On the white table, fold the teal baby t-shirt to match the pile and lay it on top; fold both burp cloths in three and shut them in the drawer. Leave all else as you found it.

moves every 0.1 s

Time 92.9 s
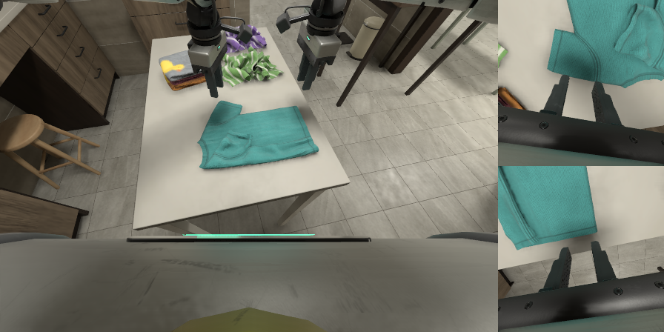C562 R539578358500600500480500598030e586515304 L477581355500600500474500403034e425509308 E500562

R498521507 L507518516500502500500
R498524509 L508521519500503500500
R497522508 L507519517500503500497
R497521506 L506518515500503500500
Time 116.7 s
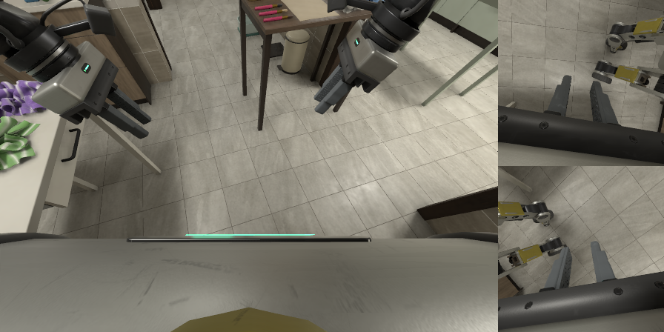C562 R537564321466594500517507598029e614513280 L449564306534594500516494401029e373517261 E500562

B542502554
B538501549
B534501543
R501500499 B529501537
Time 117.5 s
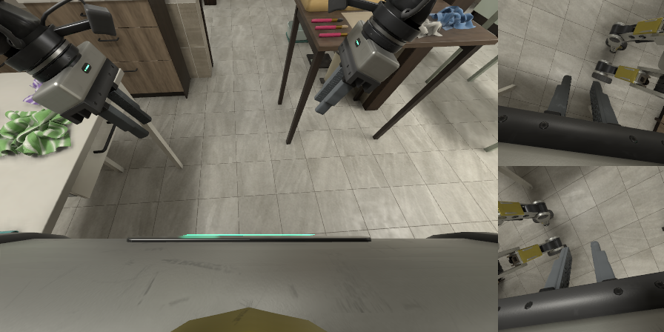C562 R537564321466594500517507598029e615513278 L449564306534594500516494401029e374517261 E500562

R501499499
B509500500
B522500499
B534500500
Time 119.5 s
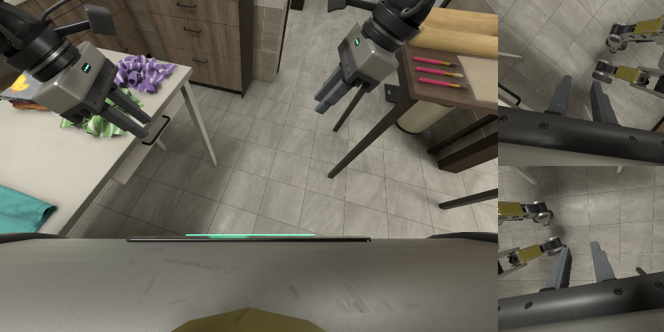C562 R537564321466594500517506598029e615513280 L449564306534594500516494401029e373517261 E500562

B527502574
B527502576
B528502578
B529502581
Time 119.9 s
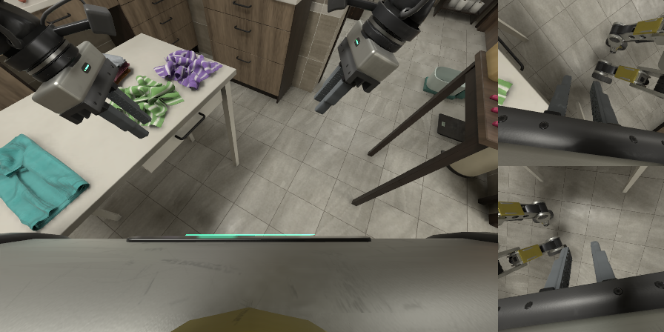C562 R537564321466594500517506598029e616513274 L449564306534594500516494401029e375517264 E500562

B530502582
L499500500 B530502582
B530502582
B529503582
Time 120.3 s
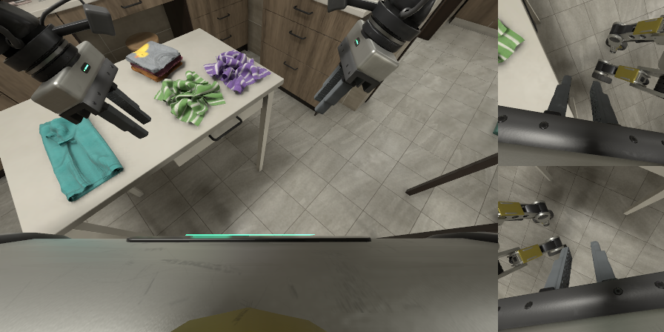C562 R537564321466594500517507598029e616513274 L448564306534594500516494401029e375517263 E500562

B529503582
B529502580
B528502578
B527502575
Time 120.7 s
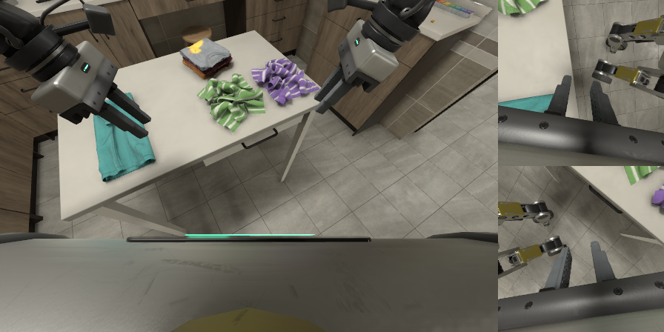C562 R537564321466594500517507598029e616513275 L448564306534594500516494401029e374517263 E500562

B526502572
B525501569
B523501565
B522501560
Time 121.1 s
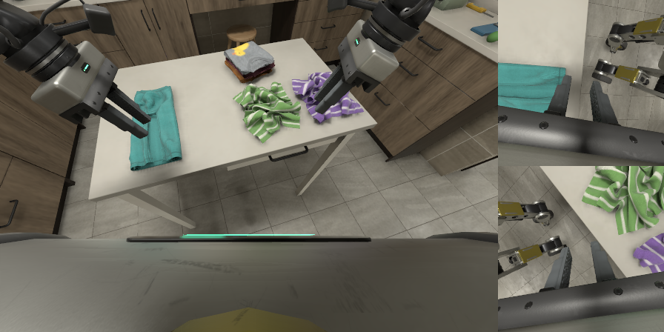C562 R537564321466594500517507598029e616513276 L448564306534594500516494401029e374517263 E500562

B520501556
B518501551
L501500500 B516501545
B514501539
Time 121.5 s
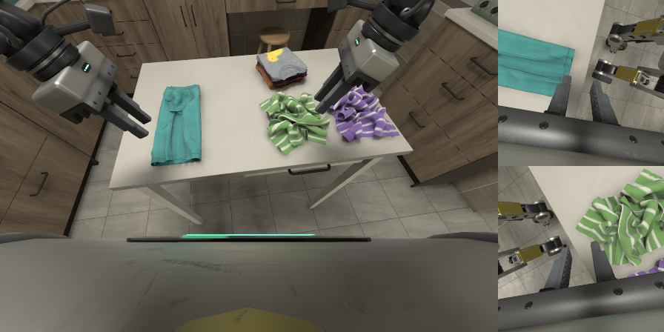C562 R537564321466594500517506598029e615513277 L449564306534594500516494401029e374517262 E500562

B512500534
R501500499 B510500528
B508500521
B506500514
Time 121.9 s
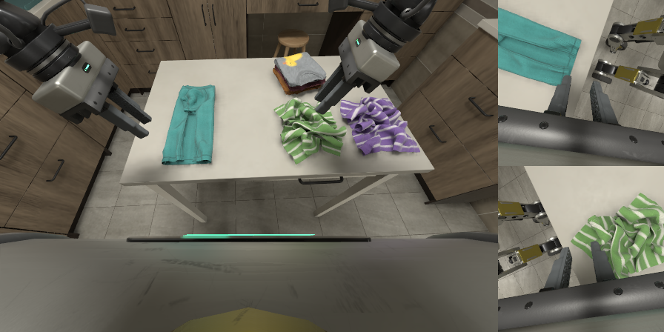C562 R537564321466594500517506598029e615513278 L449564306534594500516494401029e374517262 E500562

L501500500 B503500508
hold
hold
hold
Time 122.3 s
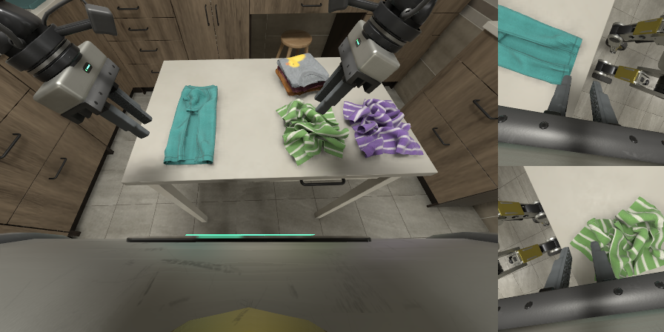C562 R537564321466594500517506598029e615513279 L449564307534594500516494401029e374517262 E500562

hold
hold
B508500498
B523500495
B538500492
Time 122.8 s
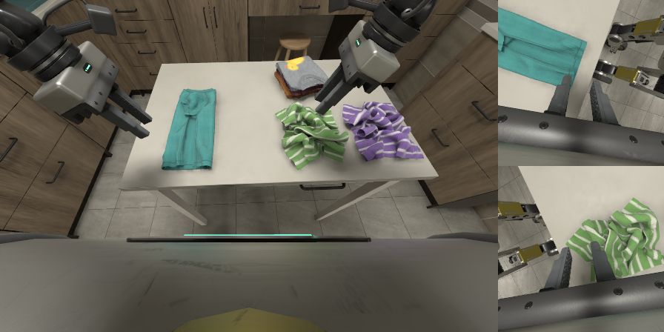C562 R537564321466594500517506598029e615513280 L449564307534594500516495401029e374517263 E500562

B546500491
B545499491
B536499492
B520500495
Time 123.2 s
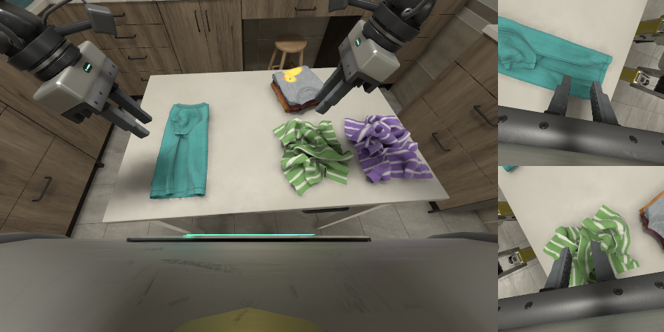C562 R537564321466594499517507598029e615513278 L449564306534594500516494401029e373517260 E500562

hold
hold
hold
hold
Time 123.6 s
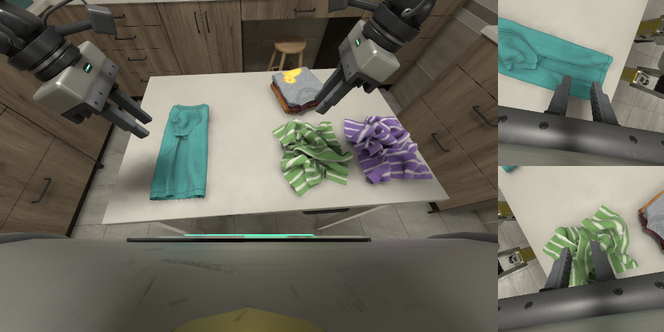C562 R537564321466594500517506598029e615513280 L449564307534594500516494401029e374517262 E500562

hold
hold
R482505491500499500500 L498505494
R463511482501498501500 L495511489501501499500
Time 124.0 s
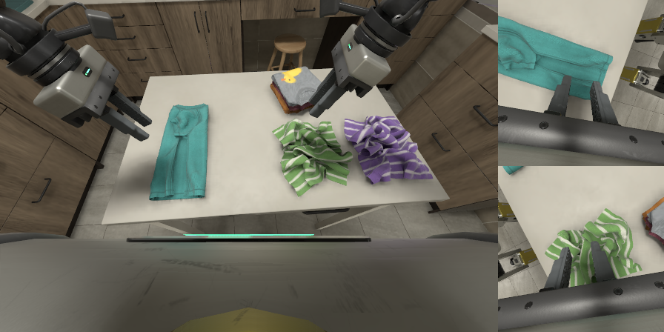C562 R534565320466594500516506598029e613513281 L449565306534594500516494401029e373517261 E500562

R457513478501498501500 L494513487
R459512479501498501500 L495512487500501499500
R461512481500498501500e476495523 L495512488500501500500
R462512481500498501500 L495512488501501500503
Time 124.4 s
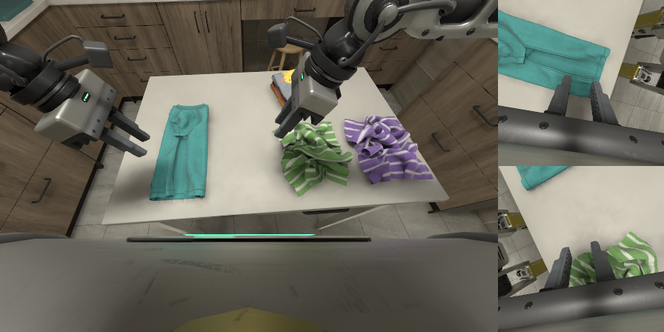C562 R514571310465594499513505599029e604512291 L446571299535594501514495401029e371521254 E500562

R463512481501498501500 L495512489501501499500
R465512482501498501500 L495512489500501499500
R467512483501498501500 L496512489500502500500
R468512484501498501500 L496512490501501499500
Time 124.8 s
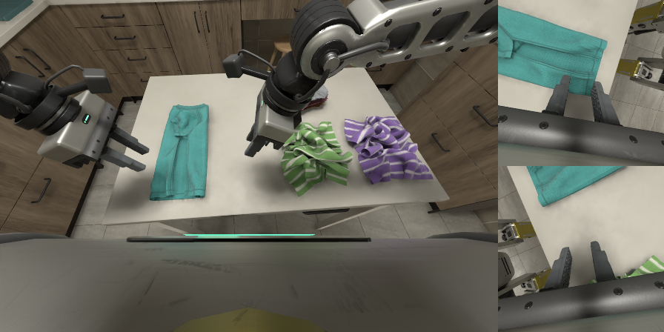C562 R500576303464593500510504599029e591512301 L444576295536593500512496401032e370524247 E500562

R469511485500498501500 L496511491501501499500
R470511486500498501500 L496511491
R472511486501498501500e468501511 L496511491501501500500
R474511487501498501503 L497511491501501499500
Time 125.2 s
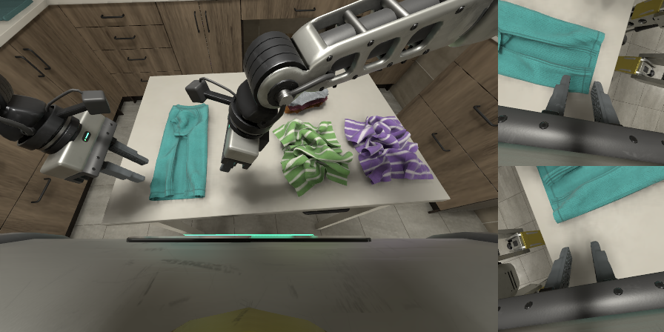C562 R485581295463593499506503600029e576513307 L442581290537593502510498401032e369526241 E500562

R476511488501497501500 L497511492500501499500
R477511488 L497511493500501499500
R479511490501498501500 L497511494501502500500
R481511490501498501500 L498511494
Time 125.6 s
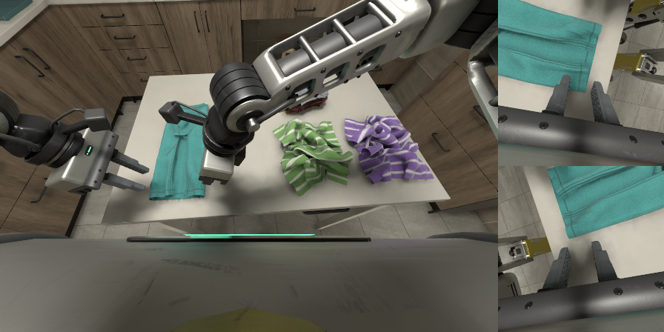C562 R475586291462592499503502600032e564516310 L441586288538592501508498400032e369527236 E500562

R483511492501498501500 L498511495501501499500
R485511493501498501500 L498510495
R486510493500498501500 L498510496500501499500
R488510494500498501500 L498511496
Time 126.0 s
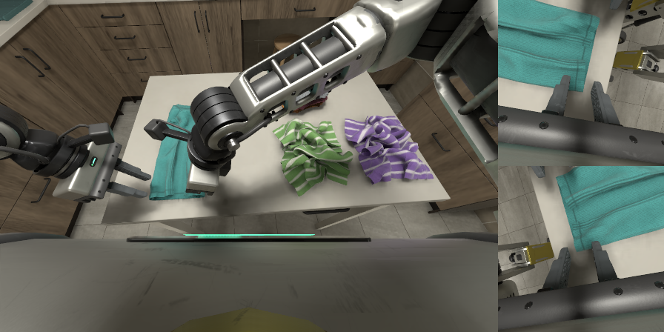C562 R468591287461592498500502600032e556520311 L440591285540592501507498400032e369527233 E500562

R491511496501498501500 L499511498501501500500
R493510496501497501500 L499510498501501500500
R495510497501497501500 L500510499501501499500
R497511499 L500511499501501499500
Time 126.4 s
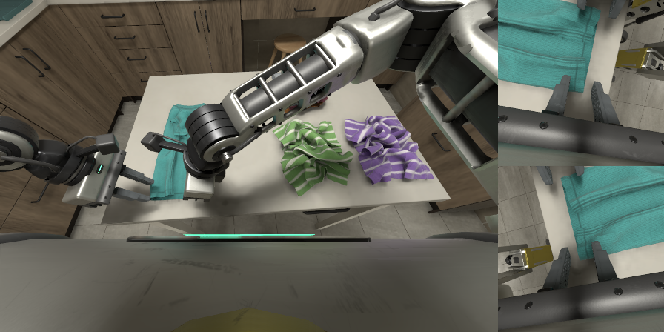C562 R466595286460592498496500600032e552523311 L440595285540591502505500400032e369527233 E500562

R499511500 L500511499
R500512500 L500511500
R500512500 L500512500
R500512500e499505500 L500513500
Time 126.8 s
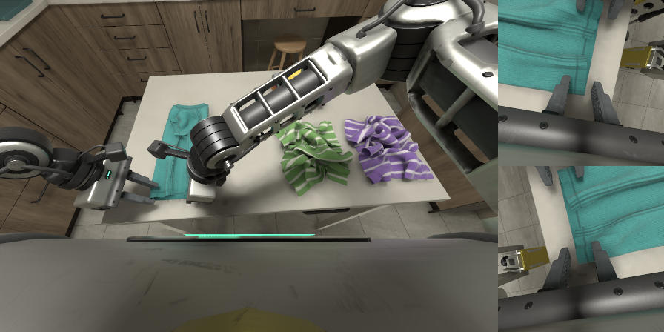C562 R465600286460591498496500600032e551527311 L440600285541591502505500400032e369527235 E500562

R500512500e498503500 L500512500
R500510500e499504500 L500510500
R500507500 L499507500
R500505500 L500504500
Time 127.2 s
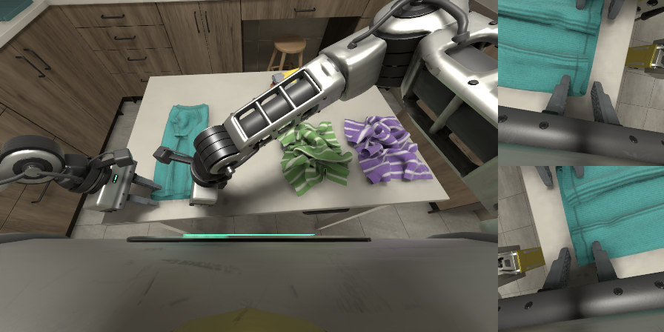C562 R465605286459591498496500600032e550529311 L440605285541591502505500400032e369528237 E500562

L500503500
hold
R500503500499500500495 L500503500499500500495
hold
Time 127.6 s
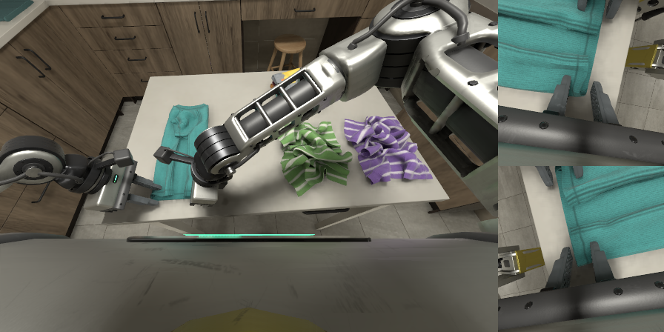C562 R465605286459591499496499600027e551529311 L440605285541591503505501400030e369528237 E500562

R500503500 L500503501
hold
hold
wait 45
R500503501500500499493 L499503500499500500494
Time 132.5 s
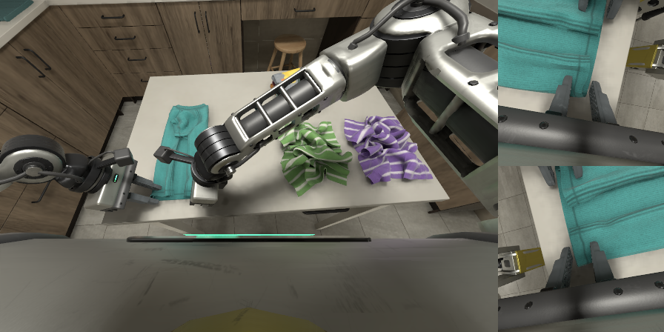C562 R465605286459591499496500600027e551529311 L440605285541591503505501400026e369528238 E500562

R500503502 L499503501
R500503502499500500495 L500503502499500500494
R500503503 L499503504
R500503504499500499495 L499503504499500500495
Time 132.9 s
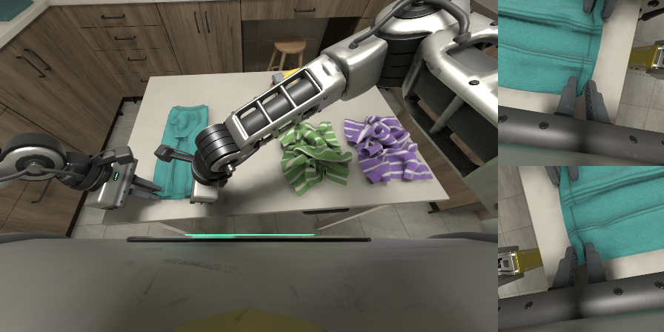C562 R465605287459591499495500600015e551529311 L440605286541591503505501400015e369528238 E500562

R500503505 L499503505
R500503505500500500497 L499503504499500501497
R500503505 L499503504
L499503503500500500504
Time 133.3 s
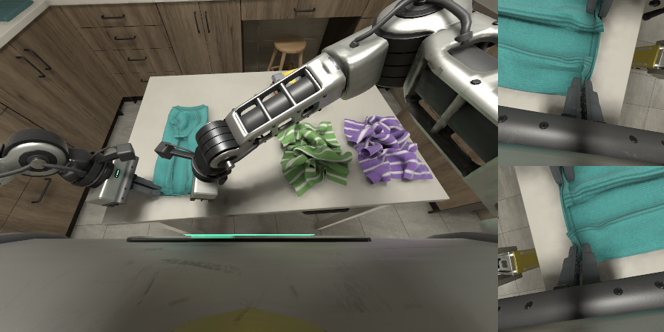C562 R465605289459591498495500600006e551529311 L440605288541591502504500400005e369528240 E500562

R501504503
L499503501499500500495
hold
L500503501
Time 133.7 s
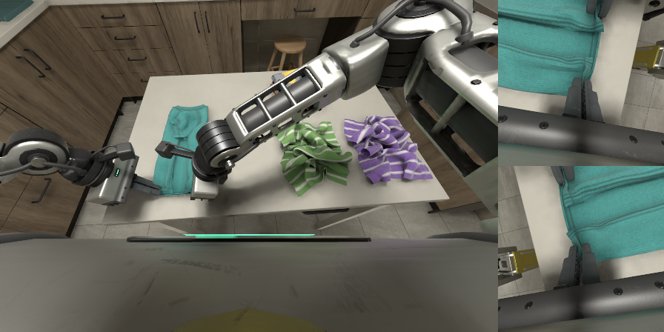C562 R465605289458591498495500600006e552529311 L440605288541591502504500400003e369528241 E500562

hold
L499503501
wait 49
R501501502 L500501501
R502500502 L501499501
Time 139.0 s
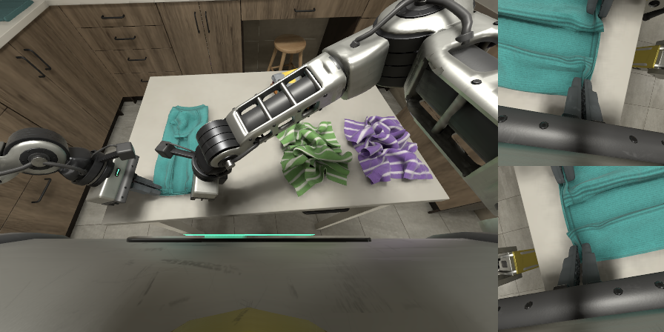C562 R465605289459591498495500600006e552529311 L440605288541591501504500400003e369528241 E500562

R503499502500500499495 L502498501
R503498501 L502498501
R504498500 L503499500
R505499500 L505499500
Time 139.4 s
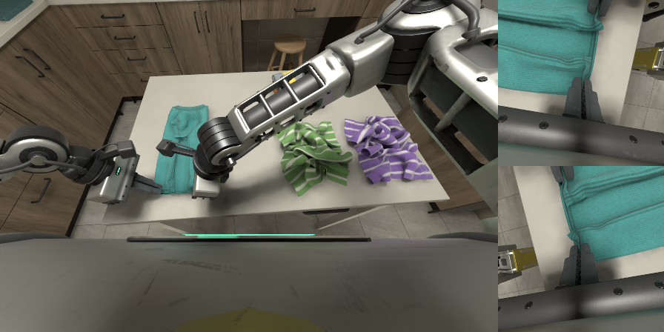C562 R467604289459591498495500600004e553528311 L441604288541591501504500400003e369528241 E500562

R506500501500501500500 L506500500
R507500501 L507500500500501500500
R509500500500501500500 L509500500
R510500500 L511500501
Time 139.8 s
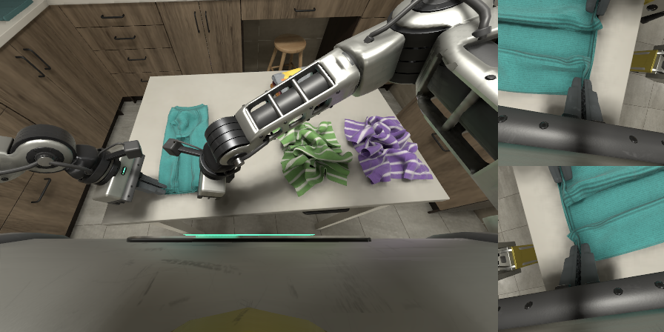C562 R469604290459591499496500600004e556528311 L443604288541591501504500400003e370528245 E500562

R512500501 L512500501
R514500500500501500500 L513500501501501500500
R515501500 L515500501e502498519
R516501500 L516500501500501500500
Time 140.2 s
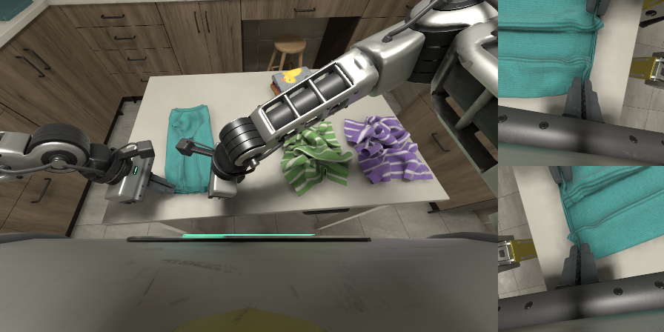C562 R475604289459591499498500600004e562527311 L449604288541591501503500400003e371528252 E500562

R517500501 L517500502
R519500501500501500500e516495497 L519500501
R520500500 L520500501500501500500
R522500500 L521500501
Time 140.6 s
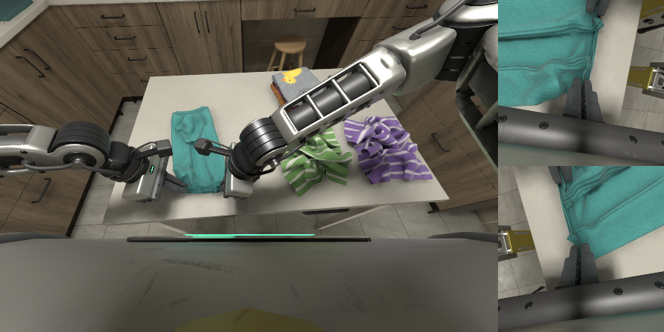C562 R484604290459591500499499600004e570526310 L458604289541591501501500400003e374528263 E500562

R523500500499501500500 L523500502
R524501500 L524500502
R525501500 L525500502500501500500e517500532
R526500501500501499500 L526500502
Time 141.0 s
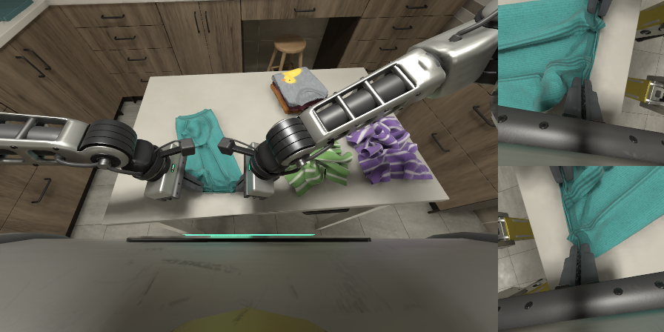C562 R493604290459591500500500600004e581525307 L468604290541591500501500400003e380529277 E500562

R528500501e526493489 L527500502
R527501501e526492488 L526500501
R517501500 L517500500
hold
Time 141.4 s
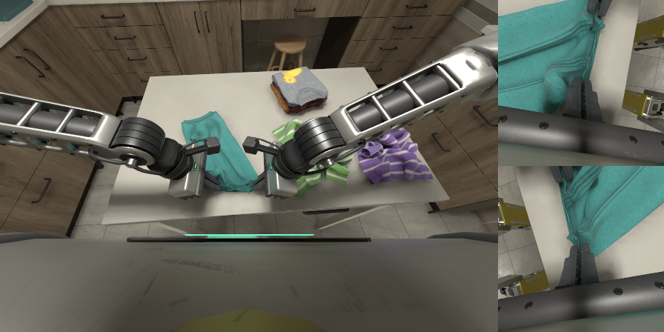C562 R504604290459591500500500600004e591522302 L479604290540591500500500400003e389530288 E500562

hold
hold
L500500500500501500500
hold
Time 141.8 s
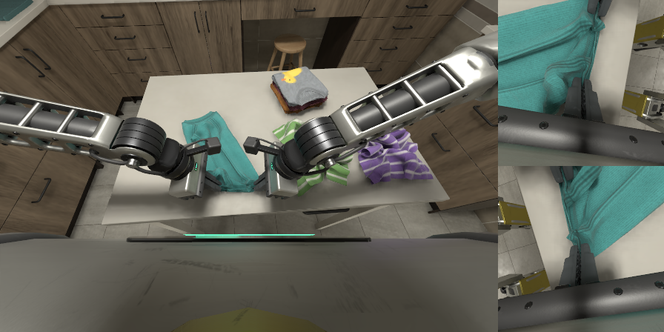C562 R505604290459591500500500600004e591522302 L479604290541591500500500400003e389530287 E500562

R500499501 L499499501
R498493503499499500500 L499493500498498500500
R497486506497497500500 L498486500497497500500
R496483508496497500500 L497483500496497500500
